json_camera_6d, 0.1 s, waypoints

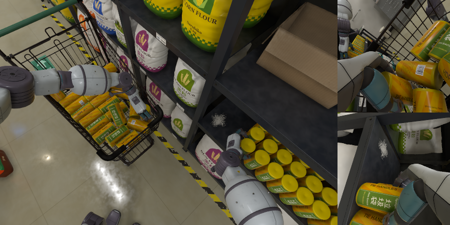R 392 175 896, 79 26 56, -4 -88 47, 81, tips 22 8 154, 30 108 154, 6 110 154. L -151 1 1084, 22 35 91, -56 -72 41, 65, tips 22 -14 153, 30 -99 155, 6 -100 154. Base. Camera 1675, 2 -46 -89
{"right": {"position": [0.392, 0.175, 0.896], "rotation": [-0.615, 0.392, 0.684, -0.037, -0.881, 0.472], "gripper": 0.081, "thumb": [0.022, 0.008, 0.154], "index": [0.030, 0.108, 0.154], "middle": [0.006, 0.110, 0.154]}, "left": {"position": [-0.151, 0.001, 1.084], "rotation": [-0.800, 0.599, -0.035, -0.558, -0.721, 0.411], "gripper": 0.065, "thumb": [0.022, -0.014, 0.153], "index": [0.030, -0.099, 0.155], "middle": [0.006, -0.100, 0.154]}, "base": [0.000, 0.000, 0.000]}

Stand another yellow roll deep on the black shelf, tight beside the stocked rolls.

{"right": {"position": [0.390, 0.175, 0.895], "rotation": [-0.615, 0.392, 0.684, -0.037, -0.881, 0.472], "gripper": 0.080, "thumb": [0.021, 0.007, 0.154], "index": [0.030, 0.109, 0.154], "middle": [0.006, 0.109, 0.154]}, "left": {"position": [-0.151, 0.001, 1.083], "rotation": [-0.800, 0.599, -0.035, -0.558, -0.721, 0.412], "gripper": 0.046, "thumb": [0.023, -0.037, 0.150], "index": [0.029, -0.082, 0.153], "middle": [0.006, -0.089, 0.152]}, "base": [0.000, 0.000, -0.001]}
